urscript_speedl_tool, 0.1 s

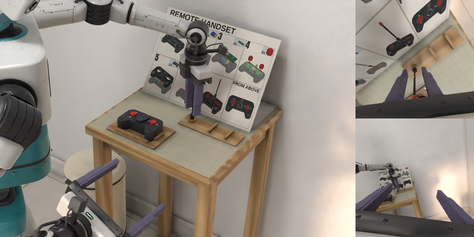R -58 807 963, 58 7 81, 73 38 -56, 128. L 86 993 1581, 0 100 1, 44 1 -90, 40. Base. Camera 1051, 2 55 84, 100 -4 0

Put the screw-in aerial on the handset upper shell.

speedl(in_tool([0.000, 0.000, 0.000, 0.00, 0.00, 0.00]), a=5) # right
rq_move(0) # right
speedl(in_tool([-0.002, -0.004, 0.047, -0.09, 0.00, 0.00]), a=5) # left
rq_move(174) # left
set_base([0.000, 0.000, 0.00])
